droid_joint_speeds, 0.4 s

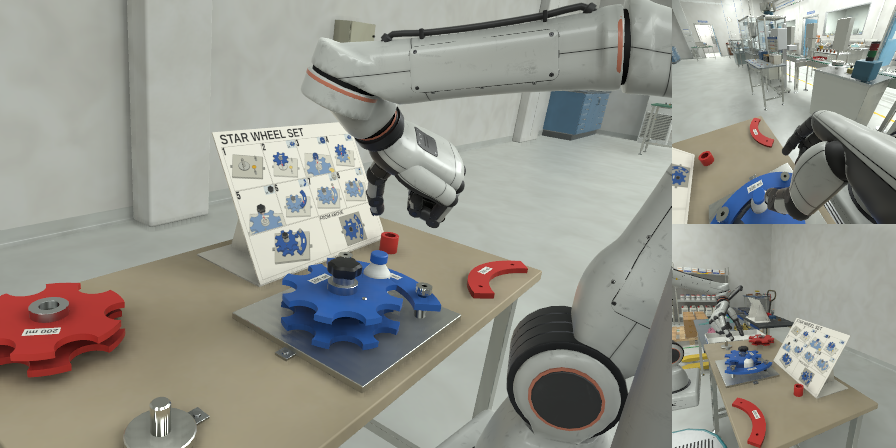R joints -25 -24 127 -89 127 121, 371 -81 212, 44 -37 -82, -64 -77 1, 43, tips 21 22 176, 22 111 178, 9 62 101, -14 59 89, -30 56 81. Torso joints 384. Base. Camera -102 565 447, 66 -68 -33, -69 -71 10

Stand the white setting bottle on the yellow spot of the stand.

[-0.03, -0.03, 0.01, -0.03, 0.06, -0.04, 0.67, -0.001, 0.002, 0.000, 0.000, 0.000, 0.000, 0.000, 0.001, 0.003, 0.000, -0.002, 0.006, -0.001, 0.000, 0.008, 0.000, 0.000, 0.000, 0.000]
